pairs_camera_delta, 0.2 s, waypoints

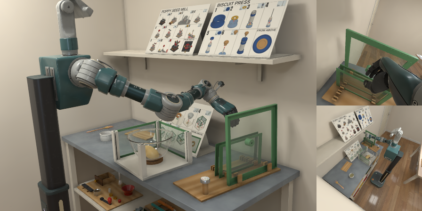R 367 82 1587, 40 87 28, 52 3 -85, 14, tips 15 33 124, 21 62 126, 3 62 125, -13 62 121, -27 63 109. Base. Camera 710, -5 -97 -23

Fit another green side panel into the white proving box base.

position x=+12 y=+24 z=-5 rotation rx=-0.5 ry=+5.3 rz=-0.6 grip=+1 thumb thumb_x=+0 thumb_y=+0 thumb_z=+0 ring ring_x=+0 ring_y=+0 ring_z=+0 little little_x=+0 little_y=+0 little_z=+0 | base forward=+0 left=+0 turn_left=+0.0
